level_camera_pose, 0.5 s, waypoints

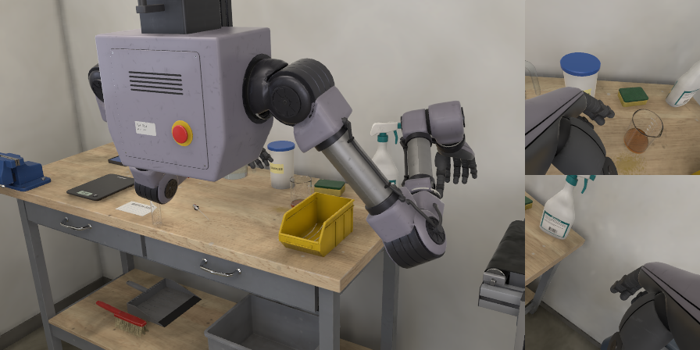R 430 507 1270, 0 100 0, 52 0 85, 96, tips 15 -12 123, 26 105 124, 5 106 125, -16 106 122, -40 102 103. L -31 558 1658, 54 74 -41, -41 -19 -89, 96, tips 15 12 123, 26 -105 124, 5 -106 125, -16 -106 122, -40 -102 103. Base. Camera 718, -1 34 94, 100 4 0
R607627568500600500552500585096t500500500i500500500m500500500r500500500l500500500 L492639665554574459459481411096t500500500i500500500m500500500r500500500l500500500 B500500500

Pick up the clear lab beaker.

R607627567 L509651679572544446440500420096
